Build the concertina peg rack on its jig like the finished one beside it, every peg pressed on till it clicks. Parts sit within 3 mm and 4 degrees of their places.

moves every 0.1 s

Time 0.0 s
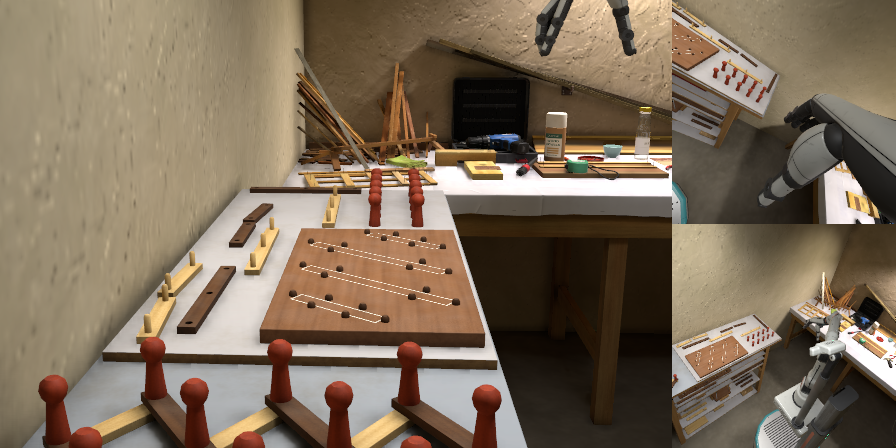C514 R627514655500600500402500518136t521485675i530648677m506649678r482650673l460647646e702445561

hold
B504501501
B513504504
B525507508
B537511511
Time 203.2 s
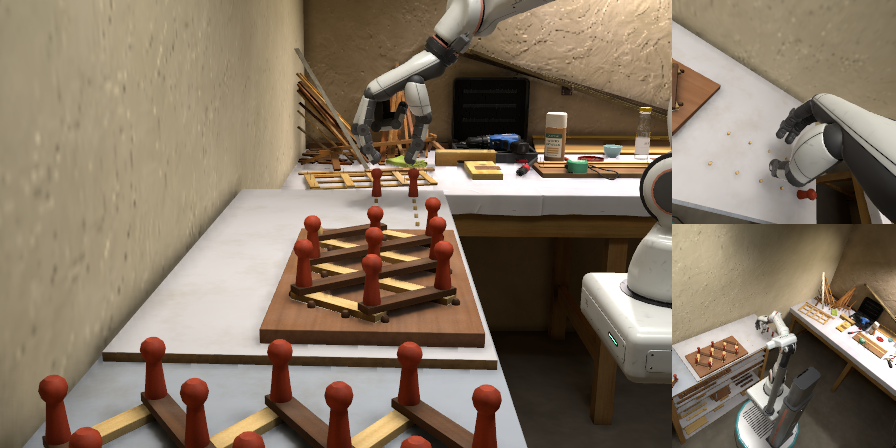C514 R526561614499600498402499521043t522534676i534598678m509599678r486557594l469556584e642475551

R493509550502517500500
R493510549502517499500
R493510549502517499500
R493509546502516499500
R494507537502513500500
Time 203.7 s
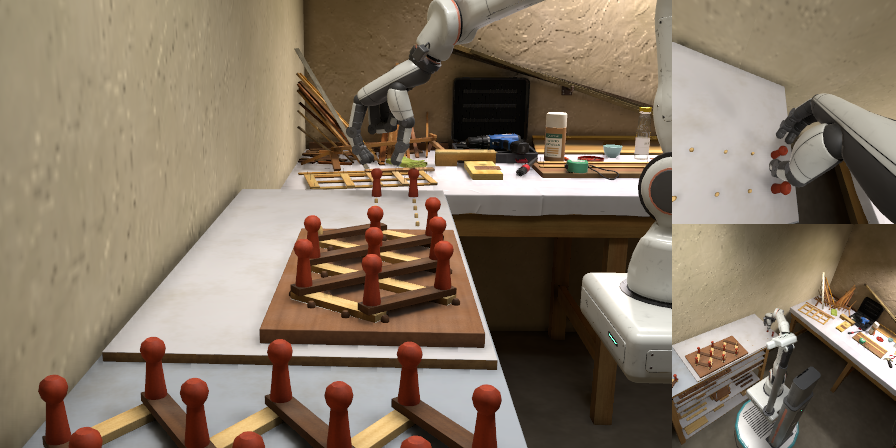C514 R523566640500600498413501550043t522534676i534598678m509599678r486557594l469556584e630476562

R496505525502509500500
R498502513502505500500
hold
hold
hold
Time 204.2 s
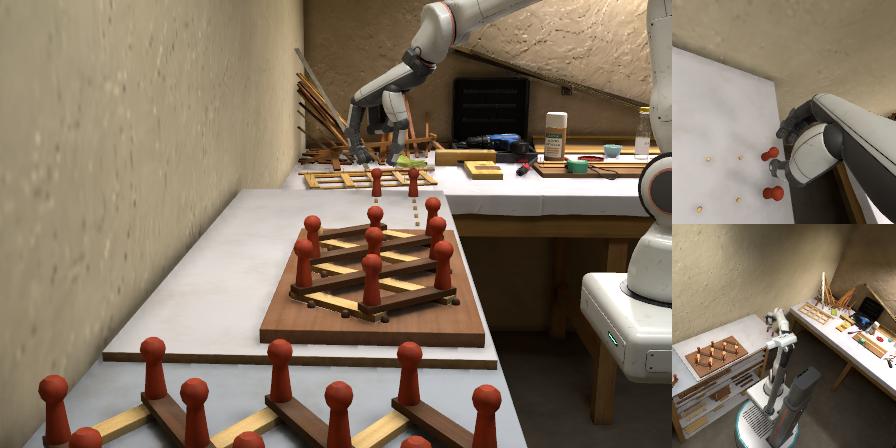C514 R522567645500600500417500555043t522534676i534598678m509599678r486557594l469556584e627477565

hold
hold
hold
R501499499
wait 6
R501505499t500504501i500496501m500495500
R501510498
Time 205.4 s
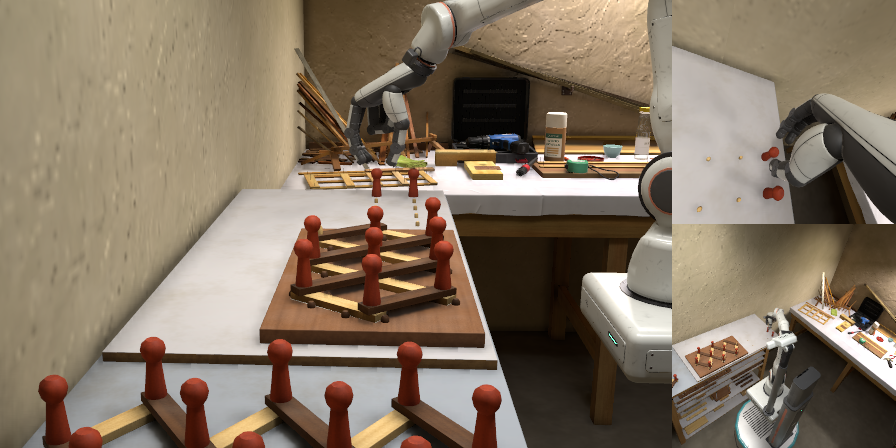C514 R522568645500600500416500555042t522535676i534598678m509598678r486557594l469556584e627477565

R500515498t500504500i500496500m500495500
R500518499t500505500i500493500m500495500
R500518500t500505500m500495500
R501517500501500500500i500494500m500495500
R501512500t500505500i500493500m500495500
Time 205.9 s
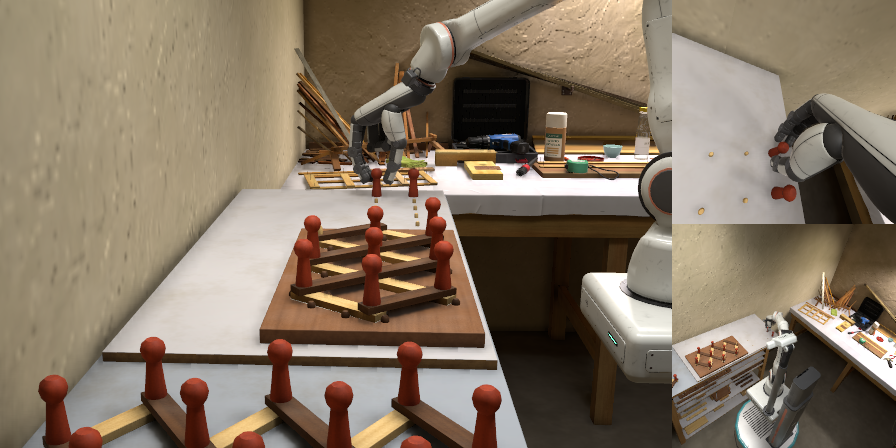C514 R522577645501600501416500555026t522542677i534589678m508590678r486557594l469556584e625477566

R501508499t499505500i500494500m500495500
R501505499t499505500i500494500m500495500
R500504500t500505500i500493500m500495500
R500502500t500505500i500493500m500495500
Rt500506500i499493500m500495500
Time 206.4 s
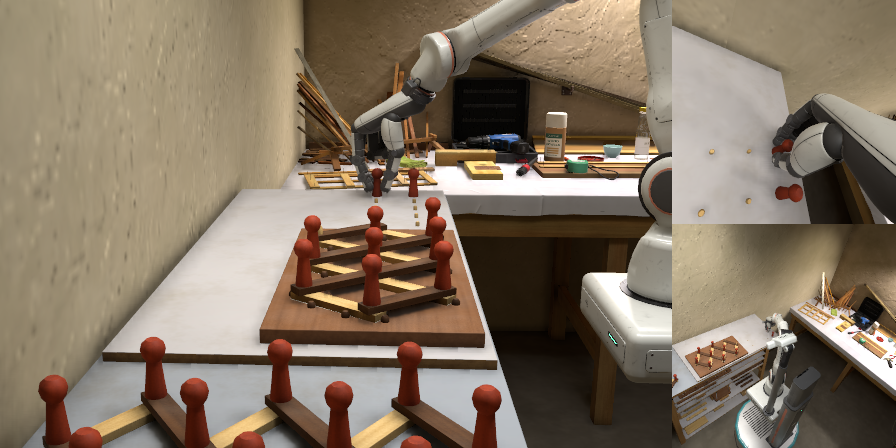C514 R522581645500600501416500555010t521549677i534579679m508582678r486557594l469556584e624477567

Rt500501500i499498499m500494500
R501500499t500502499i499497498m500499499
Rt501512496i498492497m500495497r500500498l501500499
Rt502523492i497487496m500492495r500500496l501501496
Rt503525491i497486495m500489495r500500496
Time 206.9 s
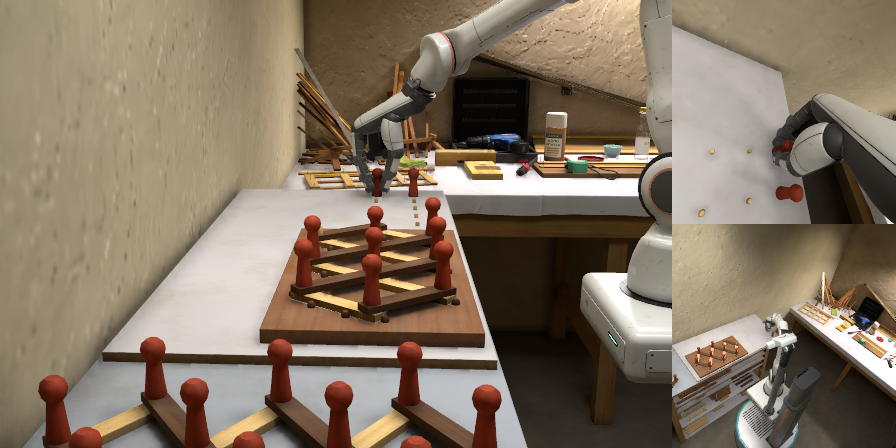C514 R522581645500600501416500555006t521551676i534577679m509580678r486557592l470556583e624477567

R501498500t503520494i498488496m499491496r500500496l501501496
R501494500t503519494r500500496l501501497
R501488500r500501496l501501497
R501483500t503520493m500489495r500501496l500501497
R500481497t503518494i497492497m500490495r500501496l500501497
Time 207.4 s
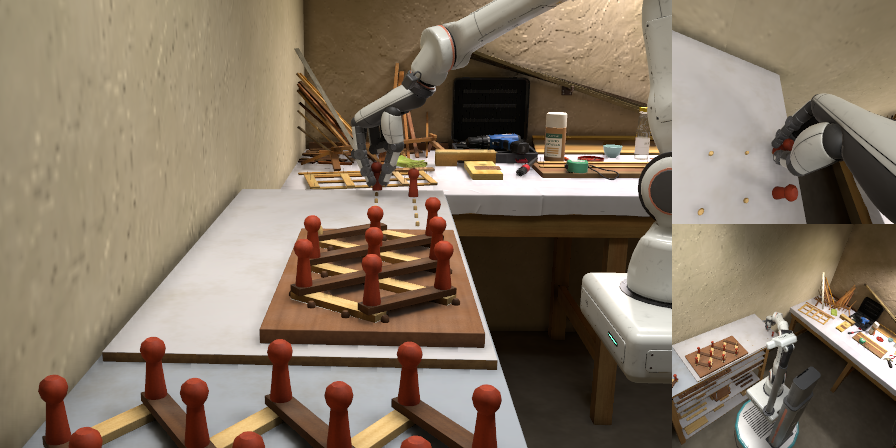C514 R522576645500600501416500555003t521553676i535574678m508580678r486558586l470558577e625477566

R497484485r500501496l500501497
R493487471r500501496l500501497
R490492458
R488495449501500501500t503521493i497490496m500488495r499502498l500501498
R487497447t503523491i496489495m500487493
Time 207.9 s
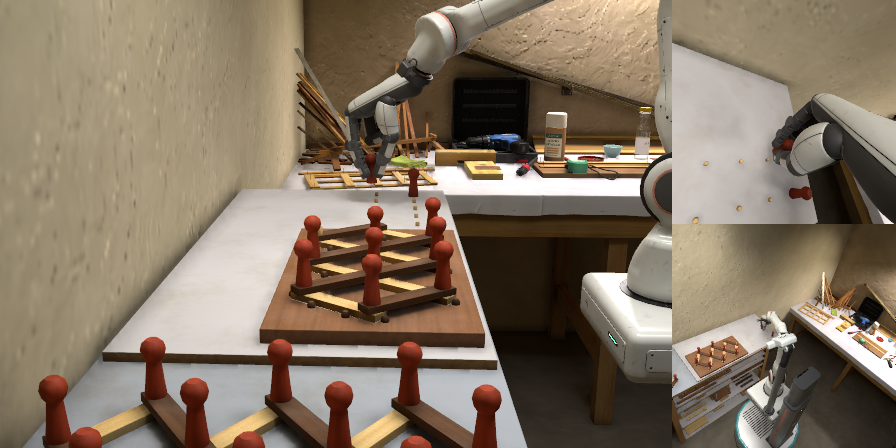C514 R518571628500600502417499555003t521553676i534574678m508580678r486559581l469559573e631476559

R487497446t504526490i496488495m500486493r499502499
R486497447r500502499
R487497446
R487497446500500501500
R487497446
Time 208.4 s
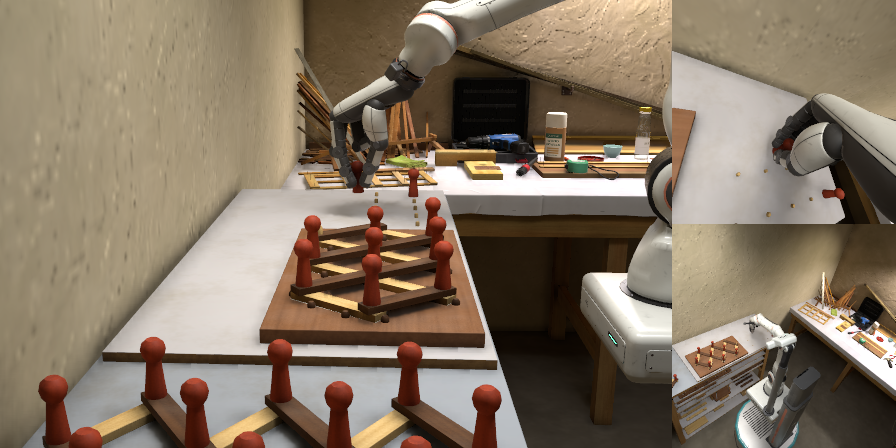C514 R510569599499600504417497555003t521554676i534575678m509581678r486561580l469560572e636475555

R486498446
R486498447
R487498447499500500500
R487497447500500501500
R486497446
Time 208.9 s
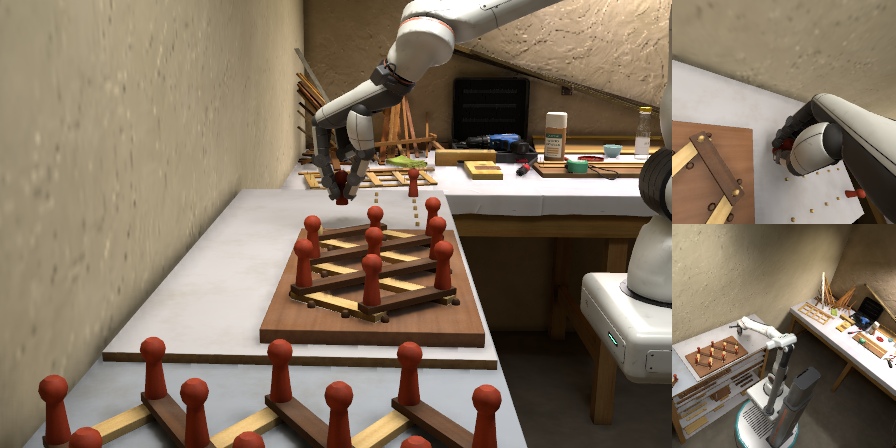C514 R503568570498600505417495556003t521554676i534575678m509581678r486561580l469560572e634475554

R487497447
R487498448499499500500
R488497451
R490498460m499485492
R494498472499500500500
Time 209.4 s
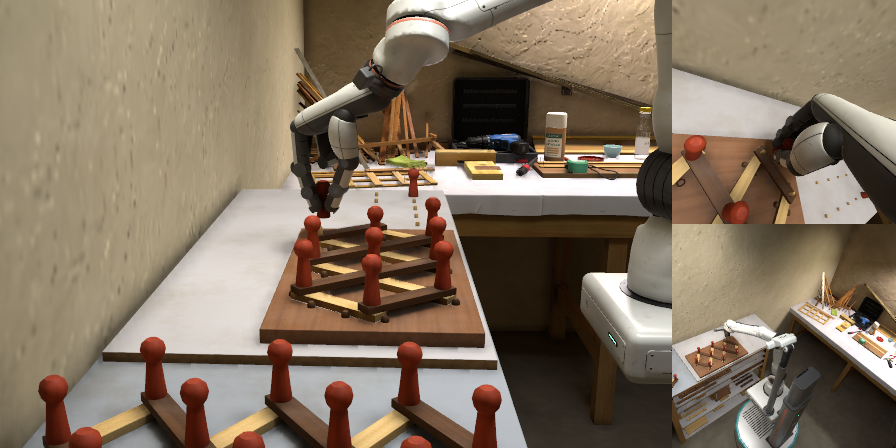C514 R496567543497600506417495555003t521554676i534575678m509581678r486561580l469560572e625476550

R497499486
hold
Rt504522492i497489496m499486493
Rt503517495i497492497m499488495
hold
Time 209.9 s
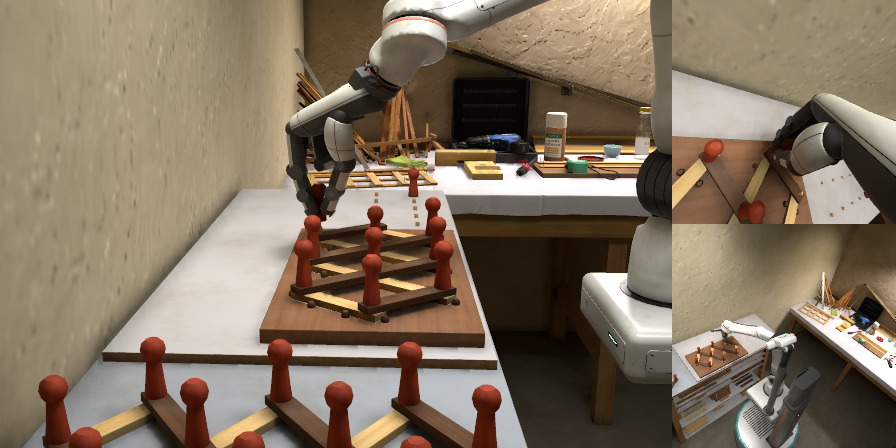C514 R495566539497600505417495556003t521553676i534575678m508580678r486561580l469560572e623477549

Rt503517494m500488494
R501499501500500501500
R501499502
hold
hold
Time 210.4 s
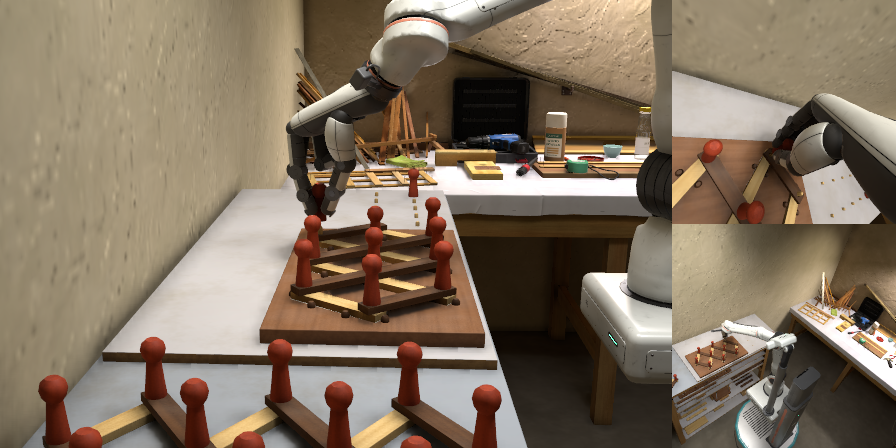C514 R495566539496600505417494555003t521553676i534575678m509580678r486561580l469560572e624476550

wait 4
R501502500499500500500
R501505499498499500500
R501508500
R501508501499500500500
R501505501
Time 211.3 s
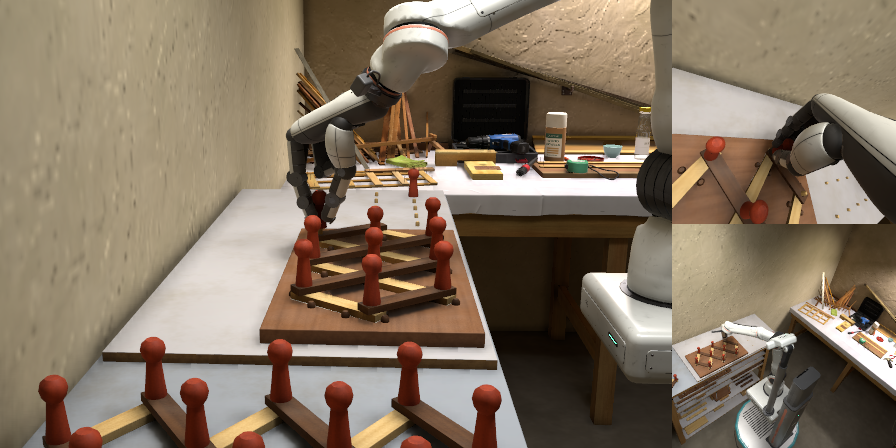C514 R495569539497600503417496555003t521553676i534575678m509580678r486561580l469560572e623477550

R501502501
Rt503520493i498490496m499487493
Rt503523492i497489496m499486493
R501502500t503526490i497488495m499485492
R501505501
R501510501
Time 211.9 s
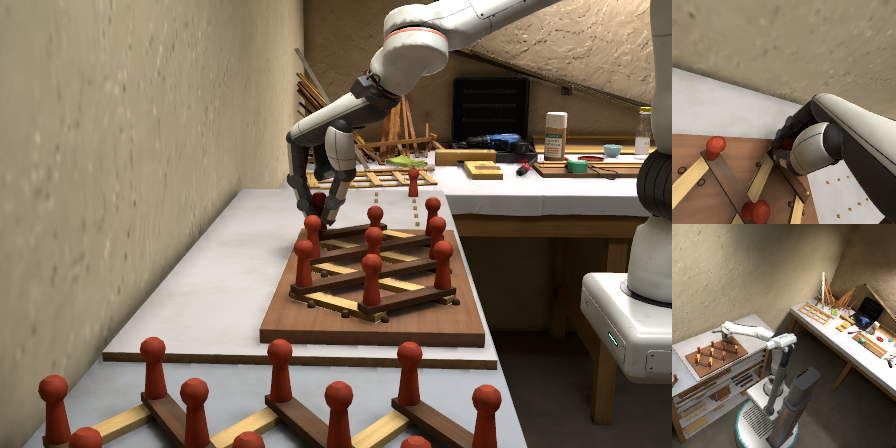C514 R495570539496600503417495555002t521553676i535574678m508580677r486561580l469560572e623477550

R501512501
R501513501
R501513501
R501511501i496487495m500487494
hold
hold
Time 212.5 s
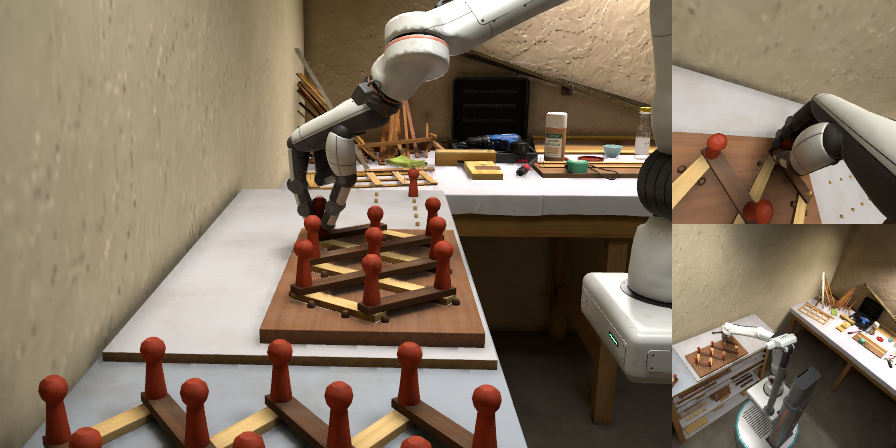C514 R495572539496600503417495555002t521553676i535574678m509580677r486561580l469560572e622477549

R501504501t501513496i498494498m500493498
R501500501t499500500i500500499m499500500
R501499501t500499500i500501500m500501500
R500498501t500498500i500501500
R500496501t500498500i499502500m500502500
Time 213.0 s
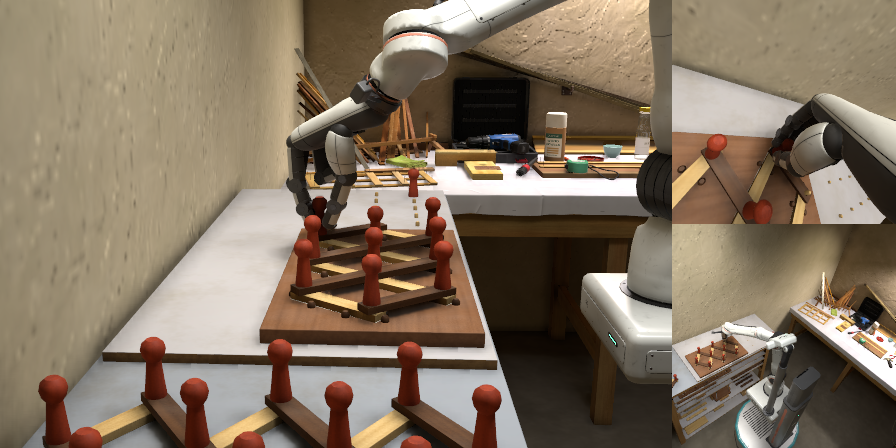C514 R495571539497600503417496555007t521551676i535576678m509582678r486561580l469560572e622477549

R501493501t500498499i499503499m500502499
R501488501t500492500i500514500m500509499r500497504l501497503
R502484502t500486500i499521499m500514500r500498504l500498504
R506485511500498500500t500485501i499522500m500515501r500497509l501497508
R511487523500497500500t500491500i499511500m500508500r500500506l500500505
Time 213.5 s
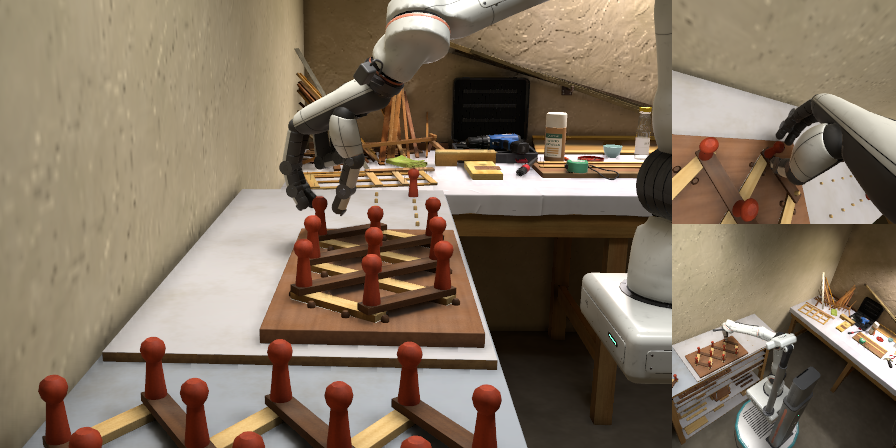C514 R497565542497600503416496553041t521536676i534599677m508598678r486558586l469556578e625476550

R516492536500495499500t500496500m501503500r500499504l501499503
R520497546500494499500r500500503l500500502
R522499549500493500500i500499500l500500502
R522499549500493500500r500500503l500500502
R522499549500494499500r500500503l501500502
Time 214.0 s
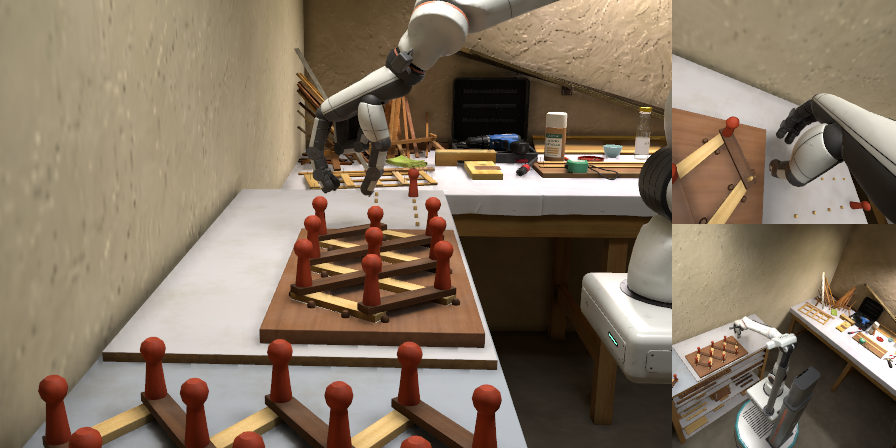C514 R507564566497600502410497543043t521534676i534599678m509599678r486558591l469556582e640475554

R521499549500494499500l501500502
R521499549500493500500r500499502l501500502
R522499549501493500500l500499502
R522499549501493499500
R521499548501494499500
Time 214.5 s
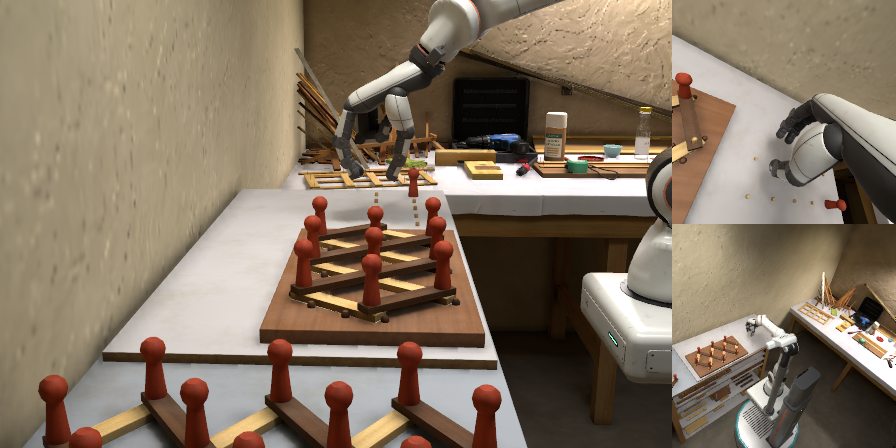C514 R518564593498600501405498531043t521534676i534599678m509599678r486557594l469555585e646475551

R521500548501494499500
R522501549501493499500
R521500548501493499500
R521499548501493499500
R522501548500493498500
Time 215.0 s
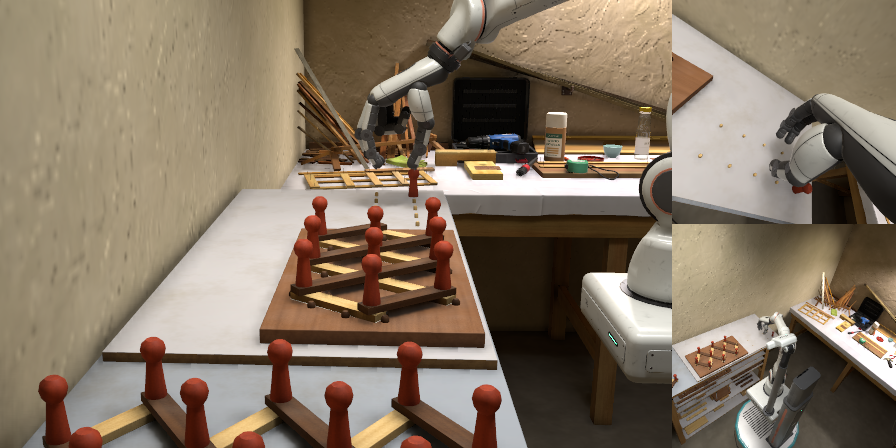C514 R530563619498600501402498518043t521534676i534599678m509599678r486557594l469555585e641475552

R521502548500493498500
R521503548501493499500
R520505546501494499500
R516505536500495499500
R511505526501497499500
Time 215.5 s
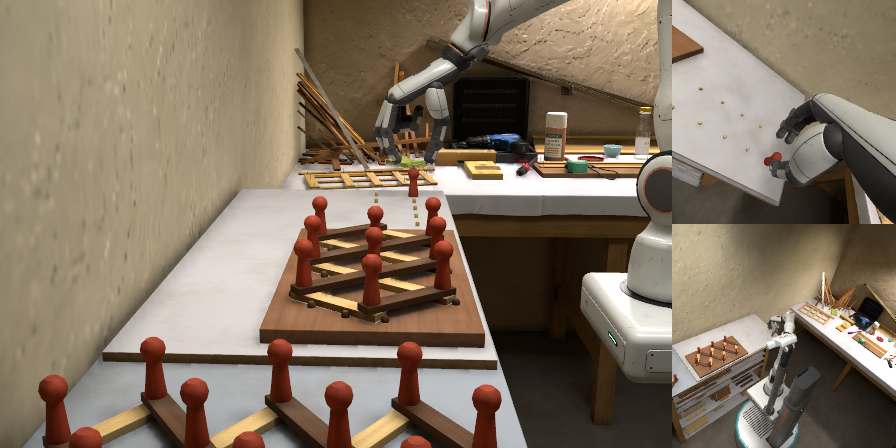C514 R540566642499600500400499507043t521534676i534599678m509599678r486557594l469555585e632476563

R506502512501499499500
hold
R500499499
hold
hold
hold
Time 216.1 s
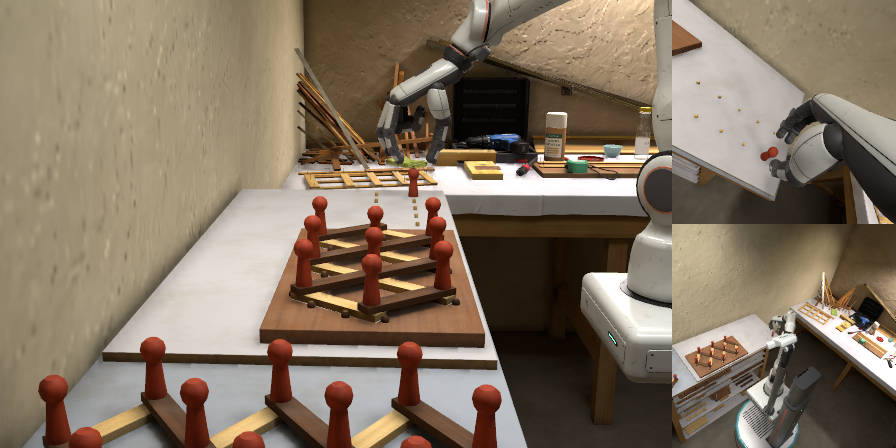C514 R540566644500600500400500506043t521534676i534599678m509599678r486557594l469555585e631476565

R500500499
R500500498
hold
hold
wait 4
R501506499500499500500t500504500i500496500m500495500
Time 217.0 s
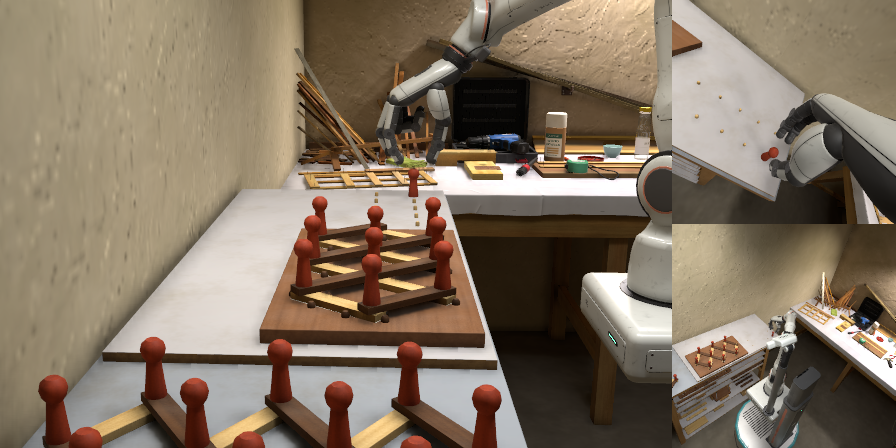C514 R540566644500600500400500506043t521534676i534599678m509599678r486557594l469555585e631476565

R501512499
R500518500t500504500i500496500
R500519500t500504500i500496500m500495500
R501519499i500496500
R501516499t500503500i500496500m500495500
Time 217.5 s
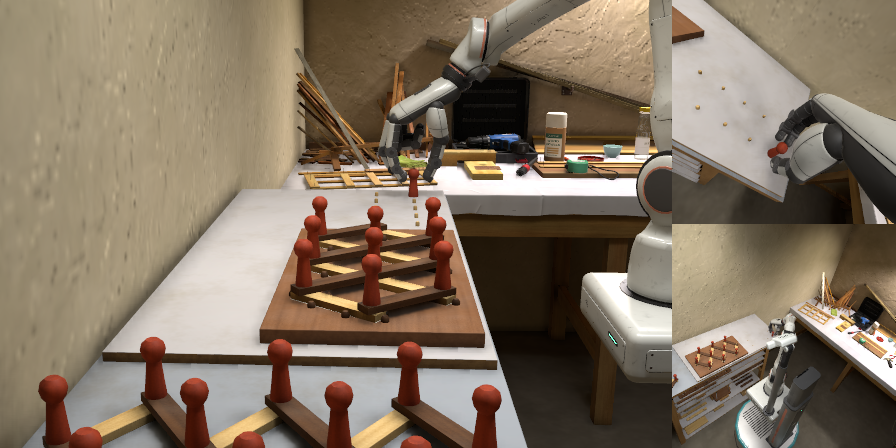C514 R541576644500600500400500505030t521540676i534592678m509591678r486557594l469555585e629477567

R500512499t500503500i500496500m500495500
R500508500t500504500i500496500m500495500
R500505499t500504500i500496500m500495500
R501504499t500504500i500496500m500495500
Rt500504500i500496500m500495500
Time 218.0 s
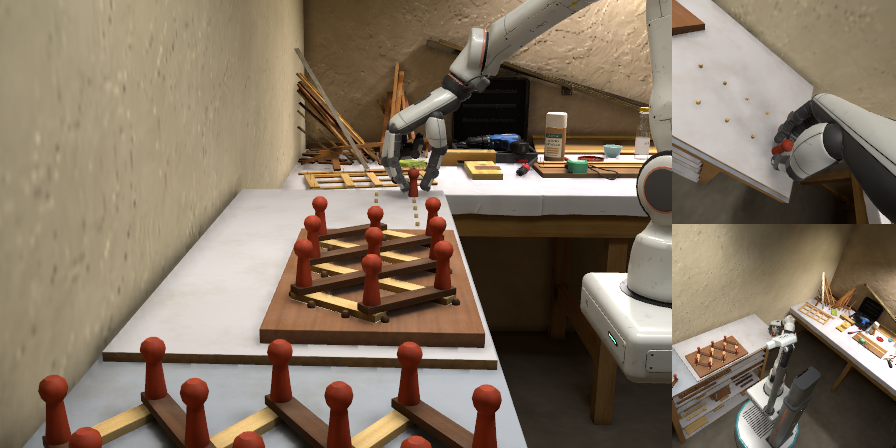C514 R541580644500600500400500505018t522546676i534586678m509583678r486557594l469555585e628477569

R500501500t500504500i500496500m500495500
R500500500t500504500i500495500m500495500
Rt500504500i500495500m500495500
Rt500504500i500495500m499500500
Rt500499500i500495500
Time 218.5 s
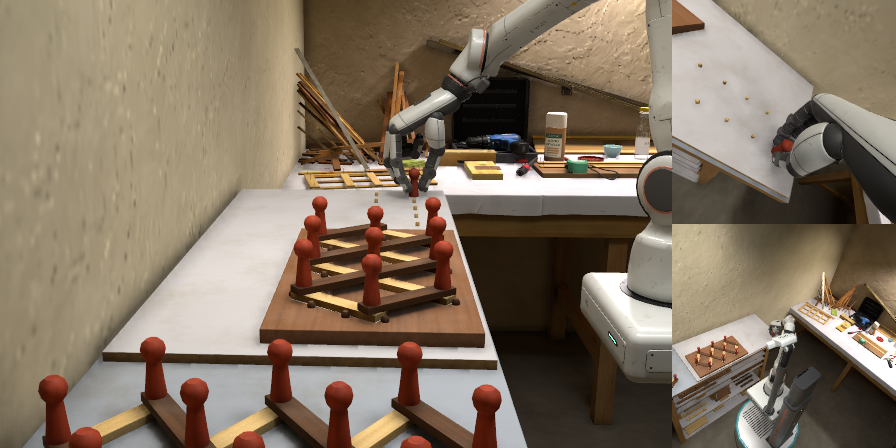C514 R540581644500600500400500505009t522549677i534580678m509579679r486557594l469555585e628477569

Rt500509497i499496498m499494497r500500499l501500498
R501499499t501517494i498493496m500489495r500500496l501501496
R501494499t502520493i498493496m500489495
R501488500t502518494i498492497r500500496l501501496
R500483499t502520494i498490497m499489495r500500496l501501496
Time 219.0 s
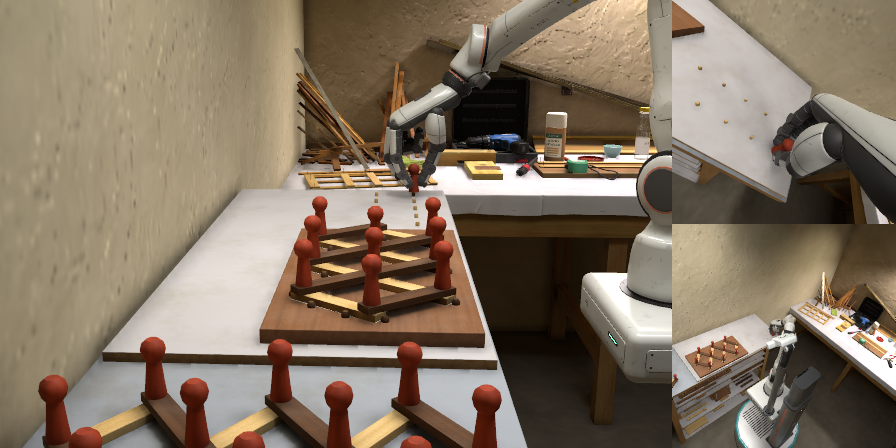C514 R541577644500600500400500505006t522552676i534580677m509578678r486557589l470556580e629477568

R500482497t501516495i498491497m499491496r500500496
R497484486500500501500r499501496l500501497
R493487472r499501496l500501497
R490491459
R488495451t501519493i497490496m499490495r500501496l500501497
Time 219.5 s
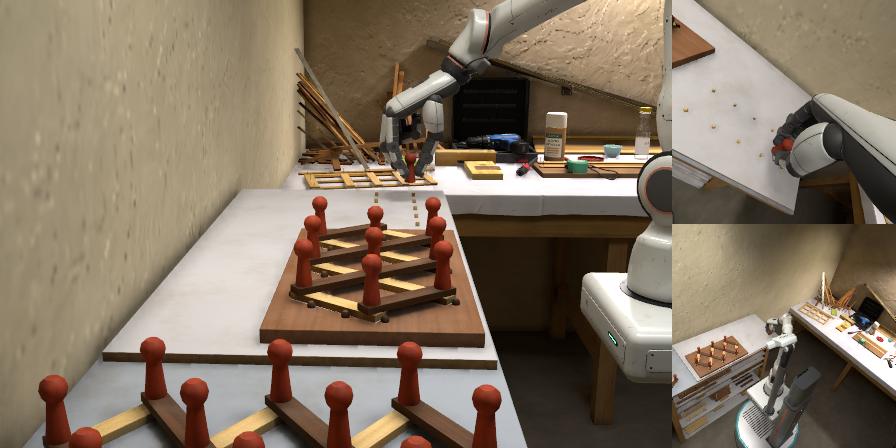C514 R537571630499600501400499506005t522552676i534580678m509577678r486558583l470558575e634475560

R488496448500500501500t501522492i497488496m499489495l500501497
R488496447t501524491i497487495m499488494
R488496448500500502500r500502498
R487497448
R487496448r499502499
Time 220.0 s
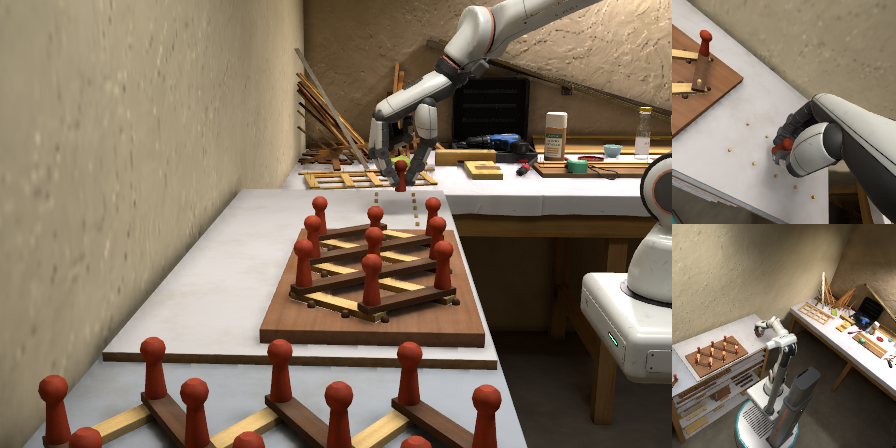C514 R530569602498600502400498506004t522553676i534580678m508576677r486560580l469559573e646475549

R488496449500499501500
R488496449
R488497449499500502500
R487497448
R487496448
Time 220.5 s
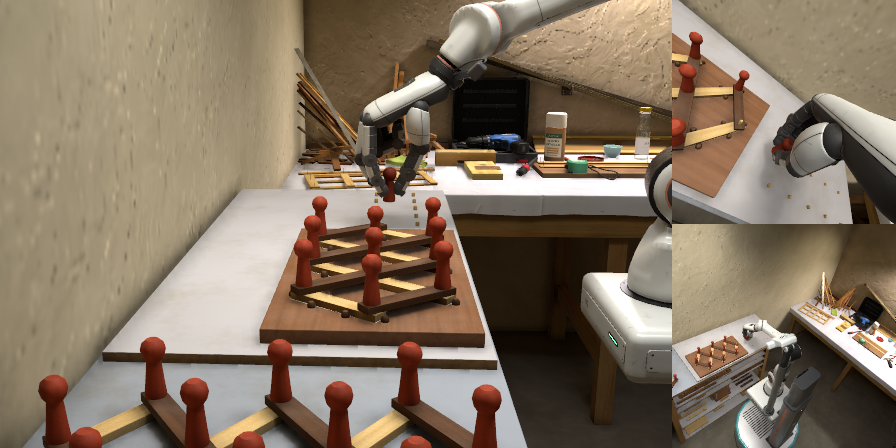C514 R523568573496600503400496506004t522553676i534580678m508576677r485560580l469559573e655477549

R487496449499500501500
R488497452499500502500
R491498461
R494498472t500523491i497486494m500490495r500501499
R497499486
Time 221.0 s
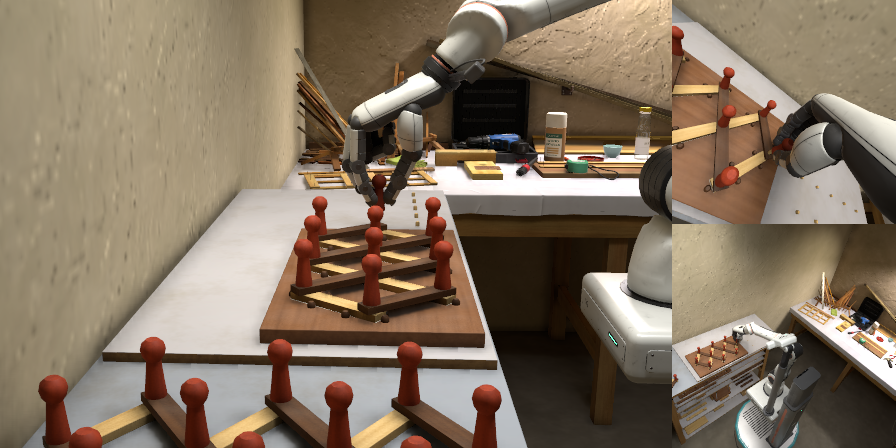C514 R518566553495600503400495506004t522553676i534580678m508576677r486561580l469559572e655477554

R499499496
Rt499520493i497487495m500491496
Rt498515495i498490496m500493497
hold
Rm500493497
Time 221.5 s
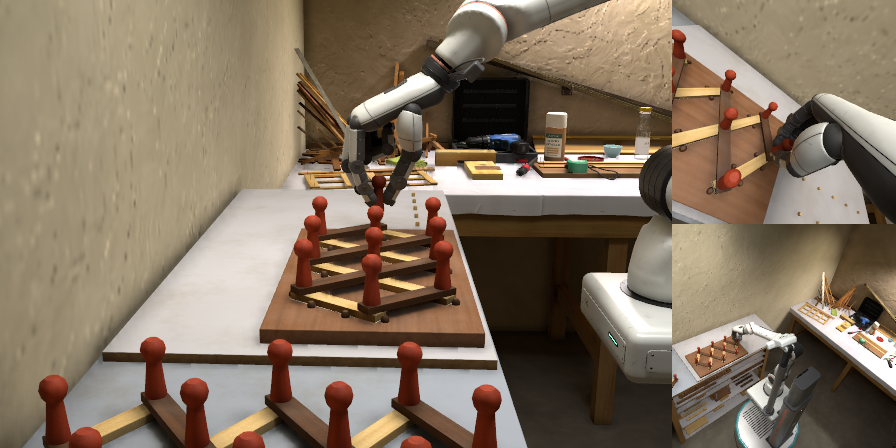C514 R518566552495600502400495506005t522552676i534580677m508576678r486561579l469559572e654476554

R500500501
R500500502
hold
hold
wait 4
R499503500501500498500
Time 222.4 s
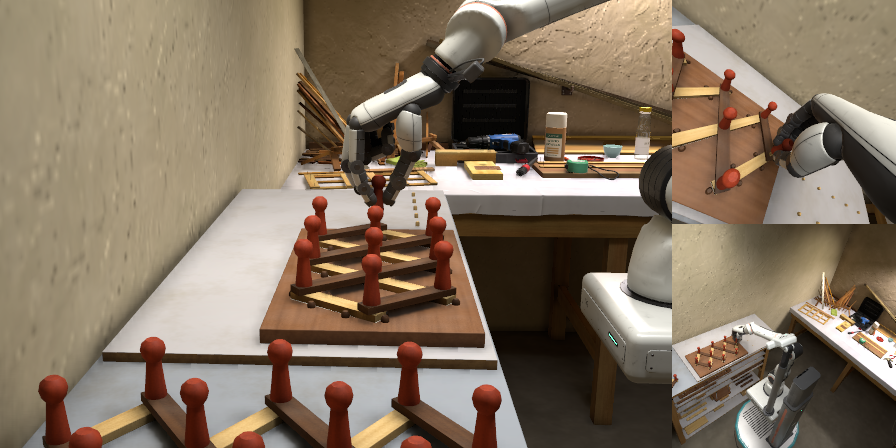C514 R518566553495600502400495506005t522552676i534580677m509577678r486561579l469559572e654476554

R498506500502500496500
R499509500501500497500
R500510501
R501506501
hold
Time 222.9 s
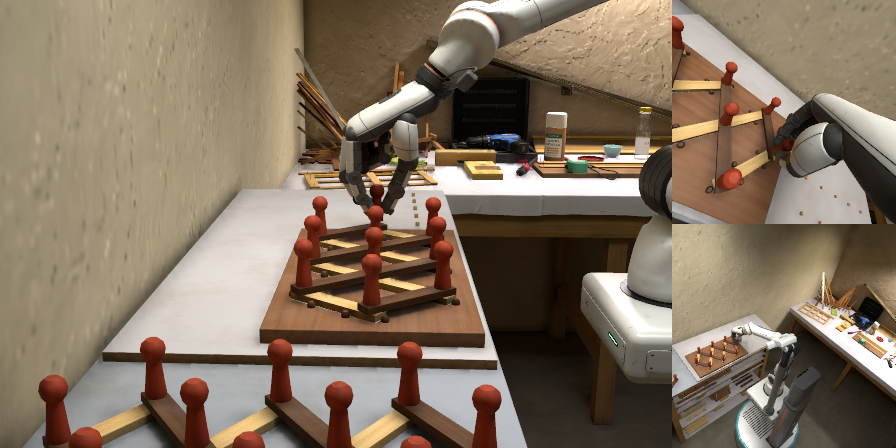C514 R517570553498600504400498506005t522552676i534579677m509577678r486561579l469559572e651476554

Rt498517494i498490496
Rt499520493i497488496m500491496
R500502500t499524491i497486495m500489495
R500506500
R501510500499501499500m499490495
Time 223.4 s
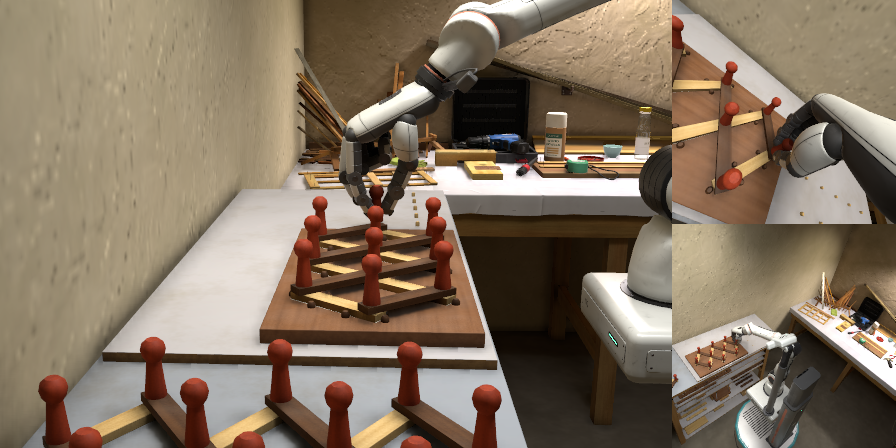C514 R517571553498600504400498506004t522552676i534579678m509577678r486561579l469559572e650476554

R501513500
R501514500
R501511500500500500500
Rt503525491i497489496m499489495
hold
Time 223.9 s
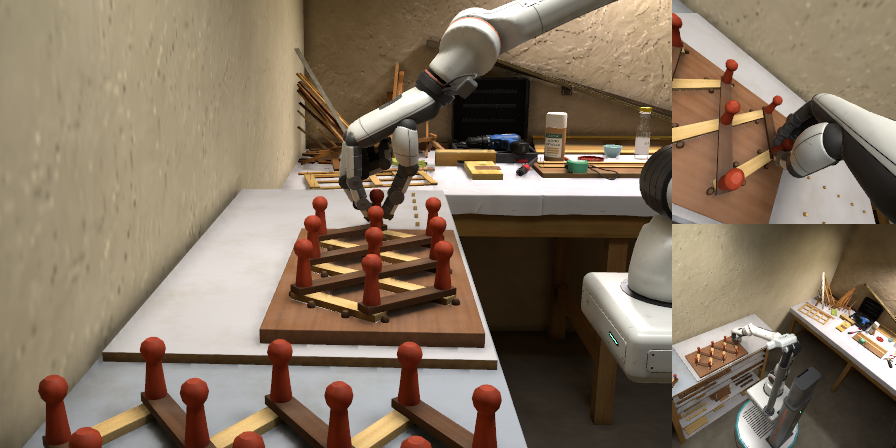C514 R517572553497600503400497506004t521552676i534578677m508576677r486561579l469559572e650476554

hold
R501506500t502513496i499494498m500494497
R501502500t500499500i501500500m501500500
R501501500i500501500m501501500
R501500500t500498500i500501500m500502500
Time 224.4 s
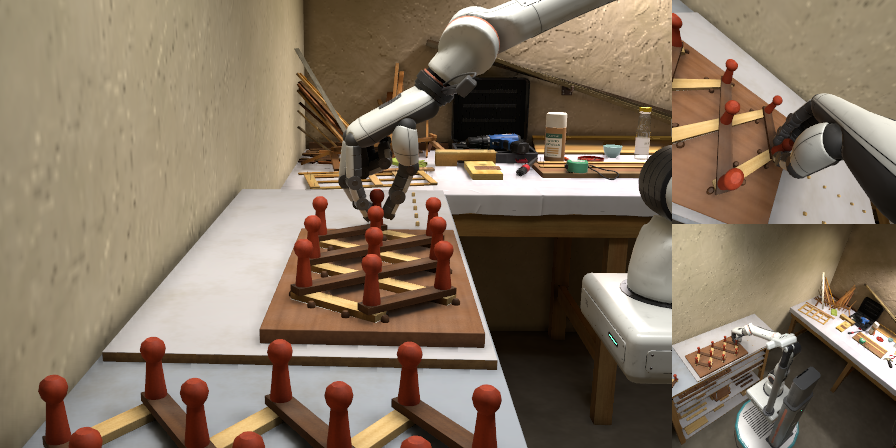C514 R517572553498600503400498507007t521550676i534580678m509577677r486561579l469559572e650476554

R501497500t500498500i499502500m500502500
R500493500t500497500i500502500m500503500
R500486500t500492500i500509499m500513500r500500504l501498504
R501480500t500487501i500515500m500519500r500498505l500498504
R501475501t501483500i500518500m500521500r500497510l501498508
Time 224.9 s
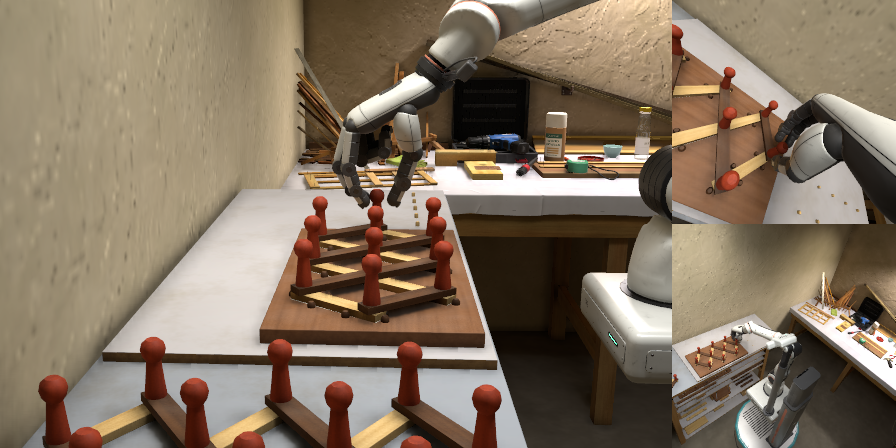C514 R518566553498600503400498507032t521540676i534593678m508593677r486559584l469557576e652476554

R501471502t501484501i500517501m501516501l501498506
R504473508t501490500r500500505l500500504
R507477515499500499500r500500503l500500502
R510476522r500500503l500500503
R512472526499500499500
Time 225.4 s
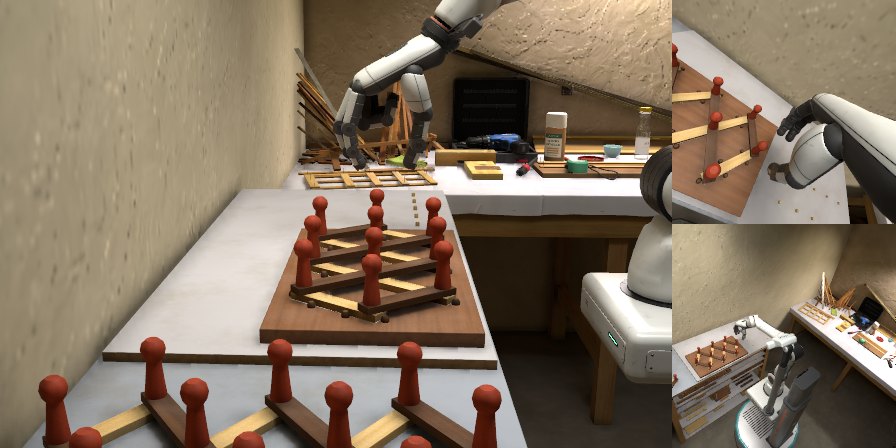C514 R521551560499600502400499506057t522527677i534606678m509605678r486558592l469556583e657477552

R513472526499500499500r500499502l501500502
R511474524499500499500l501500501
R508480519
R506486512500500499500
R503493506
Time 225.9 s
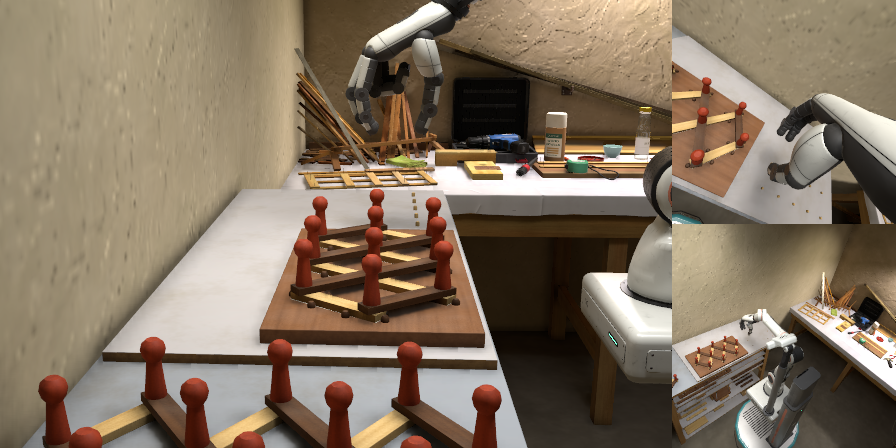C514 R526540569499600500400499506058t522527677i534606678m509605678r486557593l470556584e660478549

R501498502500500499500
hold
hold
hold
hold
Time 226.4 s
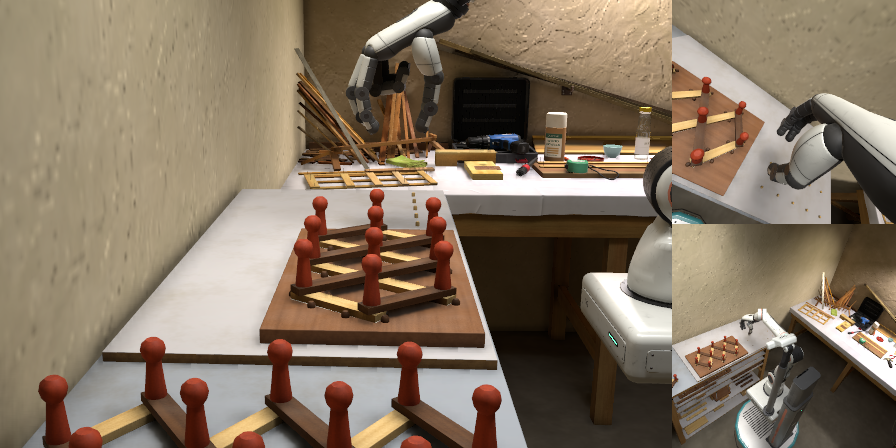C514 R526540570500600500400500506058t522527677i534606678m509605678r486557593l470556584e659478549

hold
hold
hold
hold
